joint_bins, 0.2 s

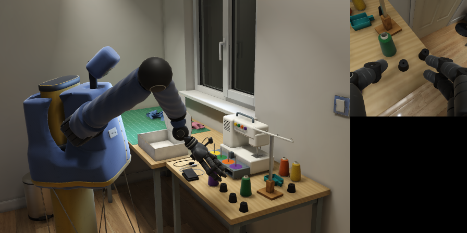R joints 126 27 -126 138 -65 -34 -77, 697 -116 155, 69 2 -72, 4 -100 1, 69, tips 0 -51 177, 15 41 178, -15 41 178. Torso joints 544. Camera 834 -1647 858, -21 94 -27, 98 21 -4

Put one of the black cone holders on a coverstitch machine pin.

122 132 131 126 134 128 111 98 128 130 128 128 127 128 128 127 128 128
